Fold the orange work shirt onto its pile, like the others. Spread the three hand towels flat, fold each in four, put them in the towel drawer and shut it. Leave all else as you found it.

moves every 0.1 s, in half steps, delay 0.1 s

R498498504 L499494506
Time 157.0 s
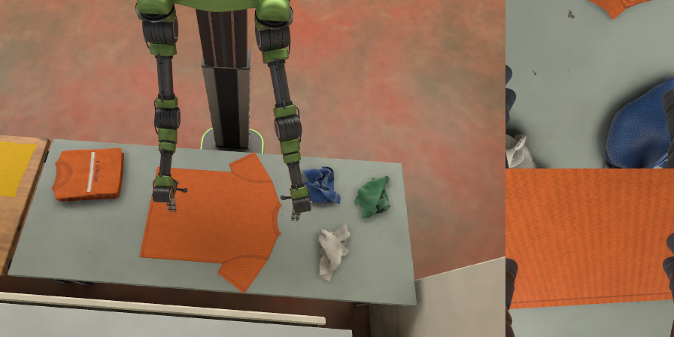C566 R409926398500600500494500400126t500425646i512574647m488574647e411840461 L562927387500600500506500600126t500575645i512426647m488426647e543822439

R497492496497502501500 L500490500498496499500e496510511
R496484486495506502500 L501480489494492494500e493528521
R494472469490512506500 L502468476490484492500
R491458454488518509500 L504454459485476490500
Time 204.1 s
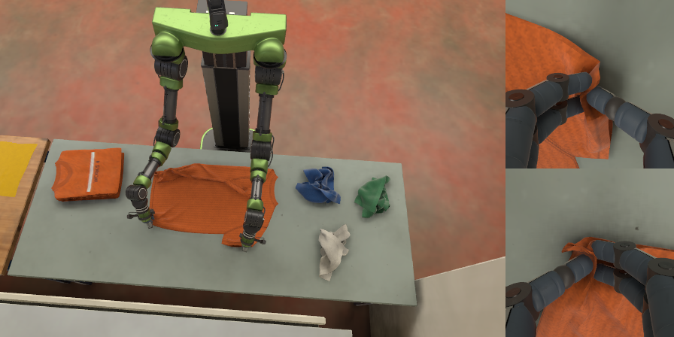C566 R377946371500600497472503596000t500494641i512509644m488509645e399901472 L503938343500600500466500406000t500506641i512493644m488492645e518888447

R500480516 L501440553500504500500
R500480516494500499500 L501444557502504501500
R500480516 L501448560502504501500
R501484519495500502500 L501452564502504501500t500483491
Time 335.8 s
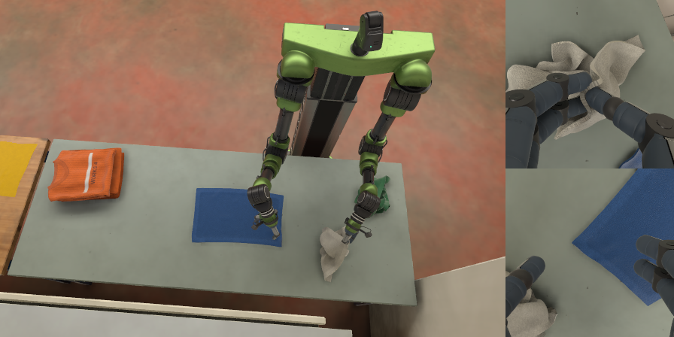C566 R523891346498598483434512575080t500451646i512548647m488547647e536882440 L618908338497593463430472434000t500504641i512493644m488494644e654887450

hold
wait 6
R502492501e499494497 L502492501e501494498
R502478501e499480497 L502478501e501480498
R501460503e499462497 L502460501e499464497
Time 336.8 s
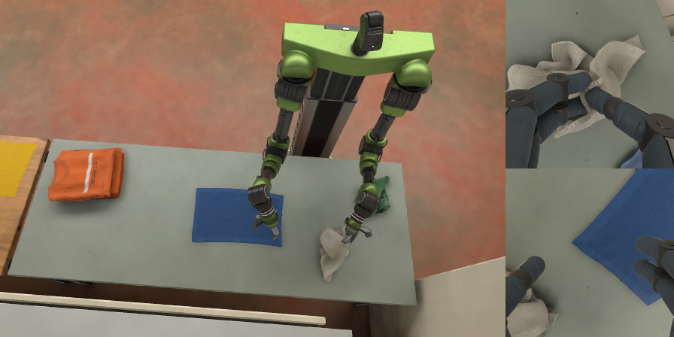C566 R524890346499598483434512575080t500451646i512548647m488547647e536881439 L618907338497593463430471434000t500504641i512493644m488494644e654886450

R501444503e498452495 L501446503e499452497
R501438503e498448495 L501440503e500448496
R501440503e498448495 L501442503e499448497
R501446503e499448497 L501446503e499450497
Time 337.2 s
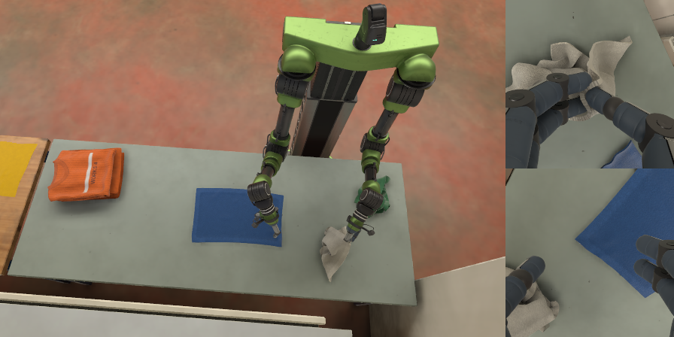C566 R524880346498598483434512575080t500451646i512548647m488547647e536872439 L618897338497593463430471434000t500504641i512493644m488494644e653878450

R502454501e500450500 L501454503e500450500
R502468501e503456504 L501466503e501456503
hold
hold
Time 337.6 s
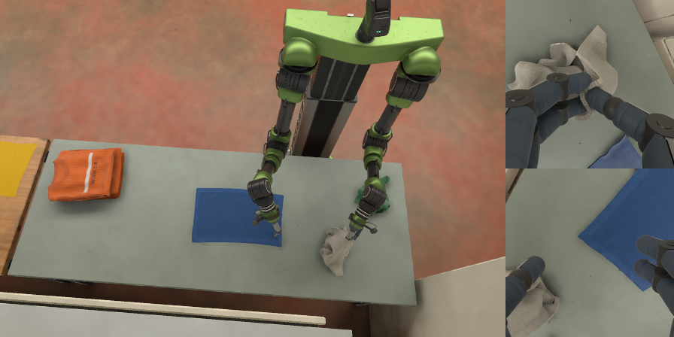C566 R524874346498598483434512575080t500451646i512548647m488547647e536865440 L618891338497593463430471434000t500504641i512493644m488494644e654870450

R501498503
L500498500
hold
hold
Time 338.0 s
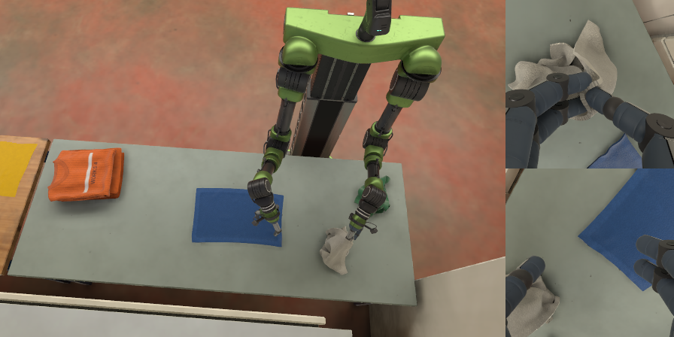C566 R524874346498598483434512575080t500451646i512548647m488547647e536865440 L618891338497593463430472434000t500504641i512493644m488494644e654870450

hold
R489504508502502496500 L495480504495504497500
R477510513505506491500 L488460505489508494500
R460518519506510485500 L477432504483514493500
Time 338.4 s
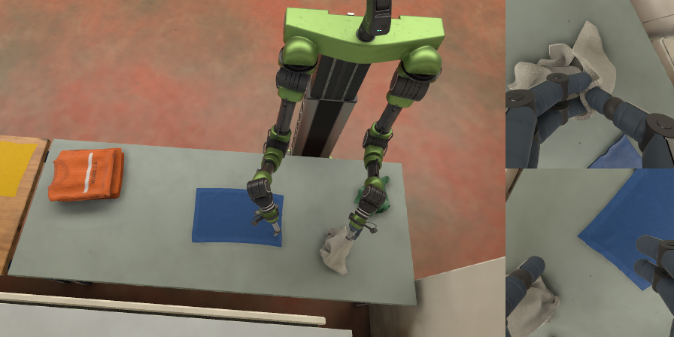C566 R522875347500599484436513576080t500451646i512548647m488547647e536865440 L617888338498592460429471436000t500504641i512493644m488494644e653870450

R448524524508512481500 L470414504480518491500
R442528527510512478500 L466400504476522489500
R440528526512514477500 L466398504475522487500
R440528526512514477500 L466396504475522487500
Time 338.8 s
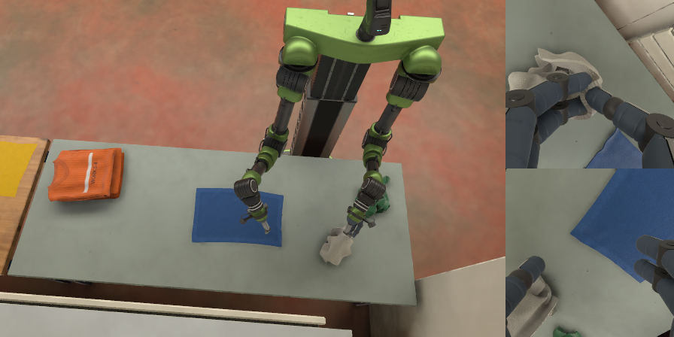C566 R512879351512599489444516581080t500451646i512548647m488547647e531865441 L612872338498586449420468450000t500504641i512493644m488494644e652870448

R440528526512514477500 L464396503475522487500
R442528527510514478500 L463398505474522488500
R445528525510514478500 L460400506474522488500
R449526522510514478500 L455404507475522487500
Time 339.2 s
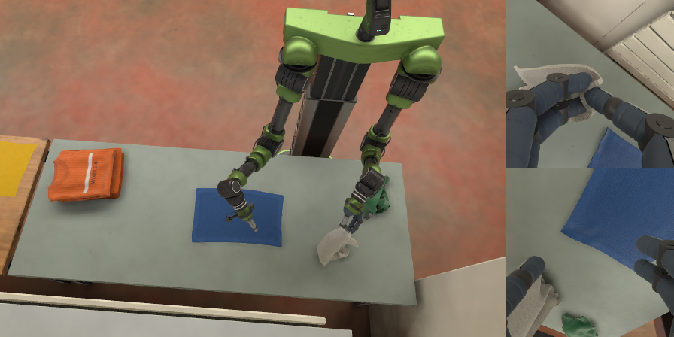C566 R502885356526597494453517587080t500451646i512548647m488547647e526863441 L605854338497577436411468466000t500504641i512493644m488494644e649868443

R453524520511514476500t500499500i500501500m500502500 L449406506477522488500
R456524517510514478500 L442410507480520487500
R461522513510514478500i500502500 L437414507483516486500
R467520510507514479500t500499500i500501500 L430418507484514484500
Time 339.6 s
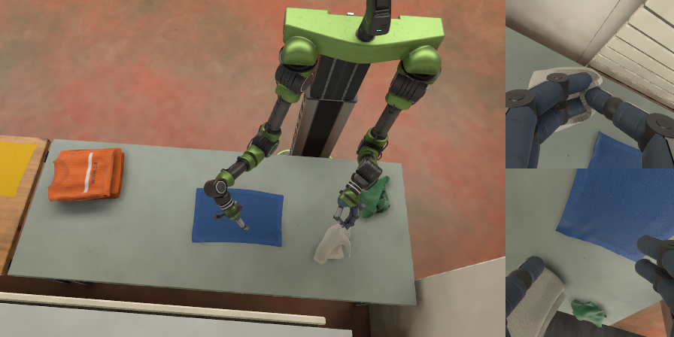C566 R494889359539592498464518591082t500450646i512549647m488549647e520862440 L594837339495568427405473482000t500504641i512493644m488494644e643866436

R471518507507514479500t500498500i500502500m500502500 L426422510484512484500
R477516505506512481500i500501500 L424424511484512484500
R479514505506512481500t500498500i500502500 L423428512485512485500
R481516506506512481500 L421428511485514485500
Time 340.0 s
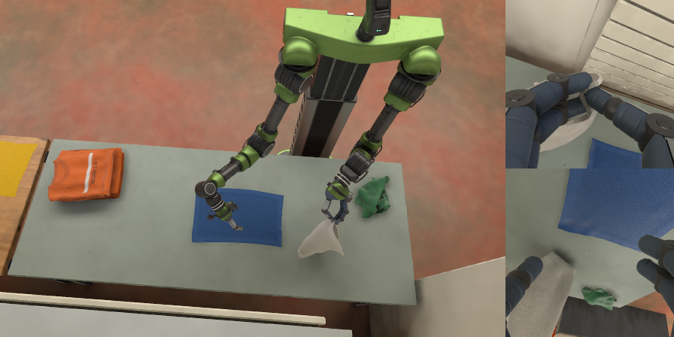C566 R489893359551586498474518595085t500448646i512550647m488550647e516860439 L580824340496561421402481491000t500504641i512493644m488494644e632861428

R479516505506514481500i500502500m500502500 L421428511484514487500
R480514503506514481500t500499500 L419428510484514487500
R479516505507514479500t500498500i500502500 L421428511485512485500
R480516503505512478500 L421428511484512484500
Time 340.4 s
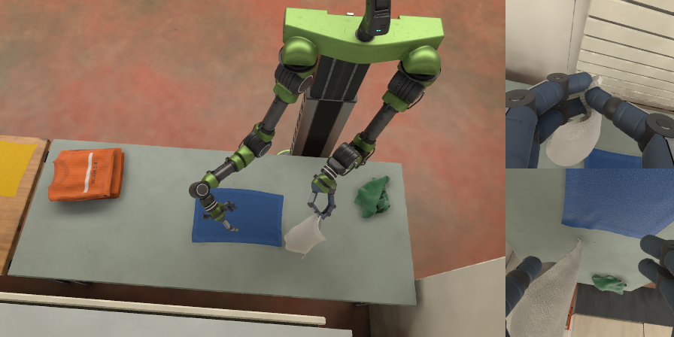C566 R485896360561579496484517597087t500447646i512552647m488552647e512858438 L565811341494554416400490500000t500504641i512493644m488494644e620854423

R479514505506512481500m500501500 L424430511484512484500
R485512503504510484500 L435442510486512488500
R489508503504508489500 L452454508490508492500
L475472504494506494500
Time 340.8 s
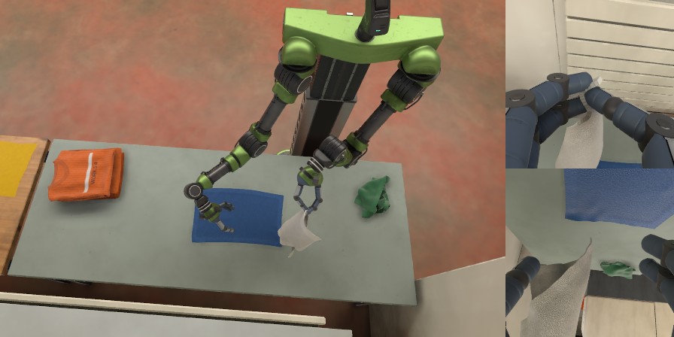C566 R482899360570572495492515599089t500446646i512553647m488552647e508855437 L552800343493548412400499507000t500504641i512494644m488494644e609847421

hold
hold
R503498504500500500500
L503498504
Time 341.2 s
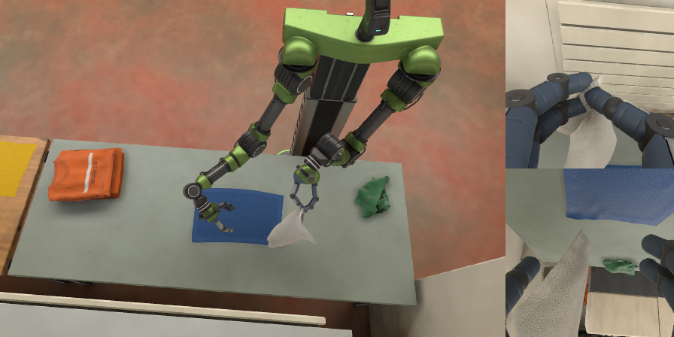C566 R482899360570571494493515599089t500446646i512553647m488552647e507855437 L551799343492547412400500509000t500504641i512494644m488494644e608845421

R501498503
hold
hold
hold
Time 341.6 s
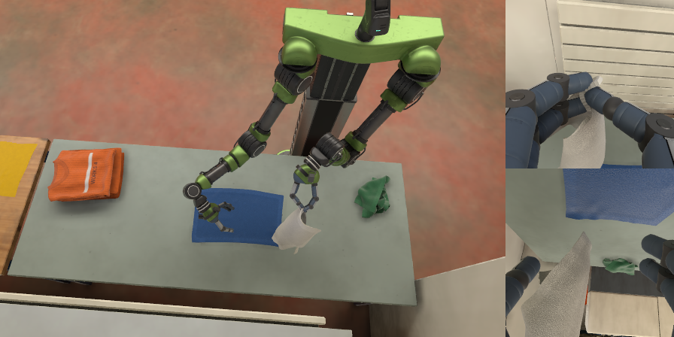C566 R482899360570571494493515599089t500446646i512553647m488552647e507855437 L551799343492547412400500509000t500504641i512494644m488494644e608845421

hold
hold
hold
hold
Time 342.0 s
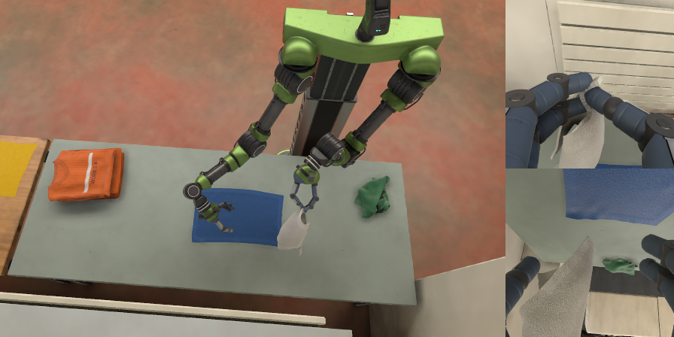C566 R482899360570571494493515599089t500446646i512553647m488552647e507855437 L551799343492547412400500509000t500504641i512494644m488494644e608845421

hold
hold
hold
hold
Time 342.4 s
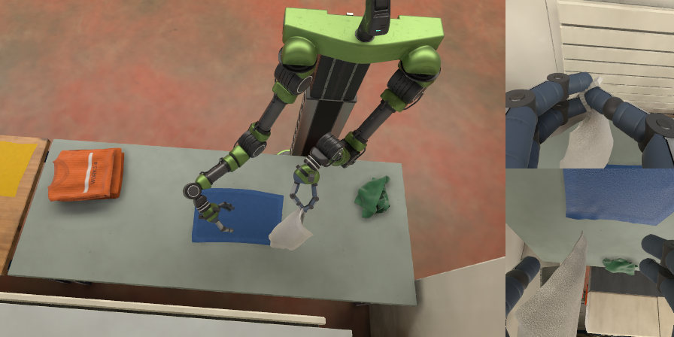C566 R482899360570571494493515599089t500446646i512553647m488552647e507855437 L551799343492547412400500509000t500504641i512494644m488494644e608845421

hold
hold
hold
hold
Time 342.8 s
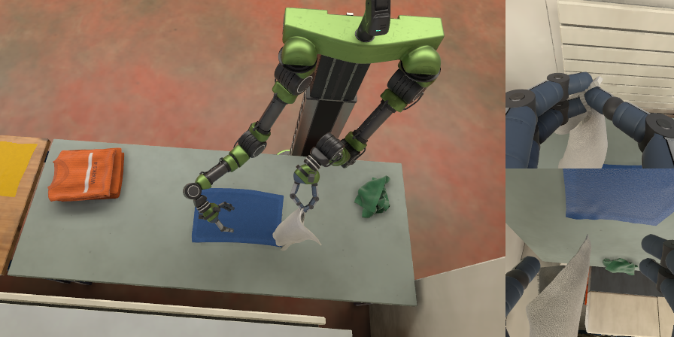C566 R482899360570571494493515599089t500446646i512553647m488552647e507855437 L551799343492547412400500509000t500504641i512494644m488494644e608845421

hold
hold
hold
hold
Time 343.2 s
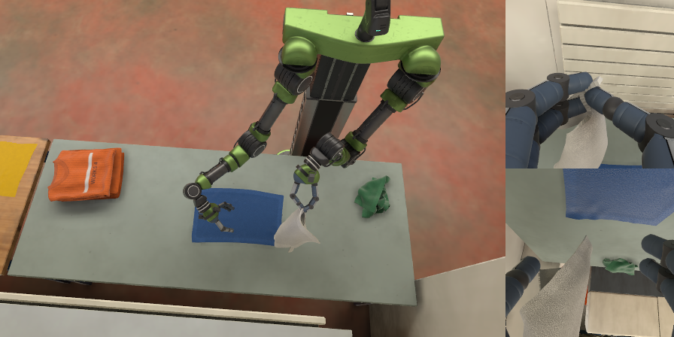C566 R482899360570571494493515599089t500446646i512553647m488552647e507855437 L551799343492547412400500509000t500504641i512494644m488494644e608845421

hold
hold
hold
hold
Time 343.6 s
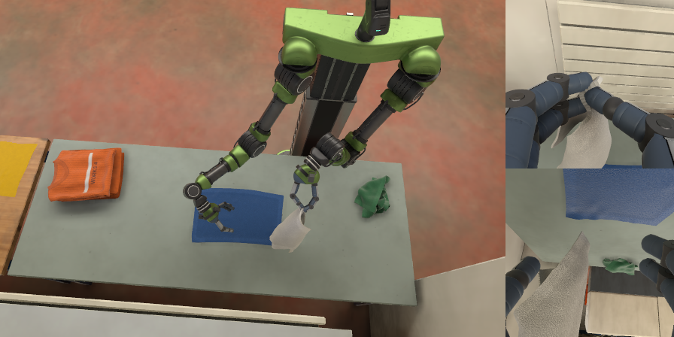C566 R482899360570571494493515599089t500446646i512553647m488552647e507855437 L551799343492547412400500509000t500504641i512494644m488494644e608845421

hold
hold
hold
hold
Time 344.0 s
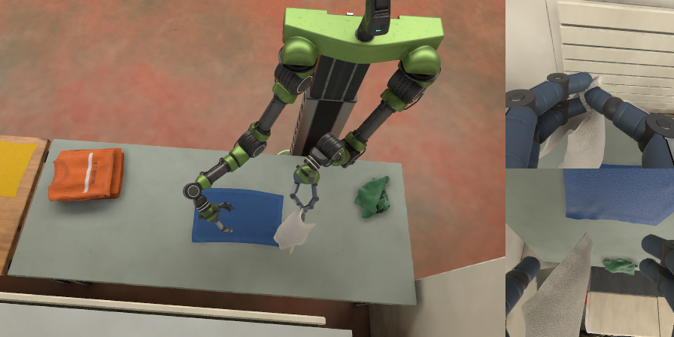C566 R482899360570571494493515599089t500446646i512553647m488552647e507855437 L551799343492547412400500509000t500504641i512494644m488494644e608845421

hold
hold
hold
hold
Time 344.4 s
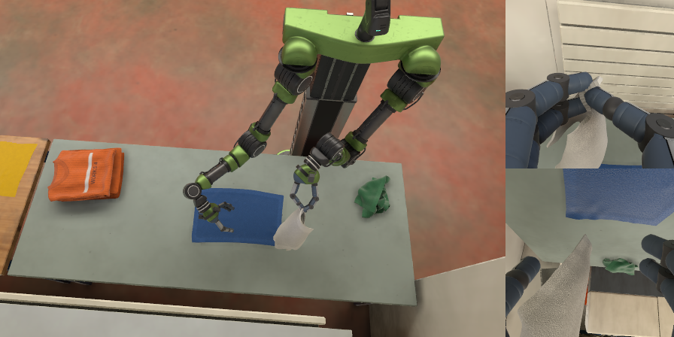C566 R482899360570571494493515599089t500446646i512553647m488552647e507855437 L551799343492547412400500509000t500504641i512494644m488494644e608845421

hold
hold
hold
hold
